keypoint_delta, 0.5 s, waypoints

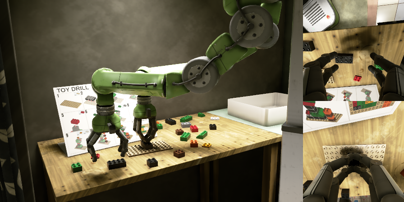R -39 380 1098, -1 100 0, 93 1 37, 0, tips 18 -5 145, 18 5 146, -18 5 146, -18 -4 146. L -164 359 894, -5 99 12, -94 0 -35, 80, tips 18 48 147, 18 -47 146, -18 -47 146, -18 48 146. Base. Camera 427, -1 20 98, 100 4 0

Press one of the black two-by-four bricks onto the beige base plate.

R502491501502501499502501499t500523487i500466477m500466478r500534477 L499500501497499497505499501t500500500i500500500m500500500r500500500 B500500500
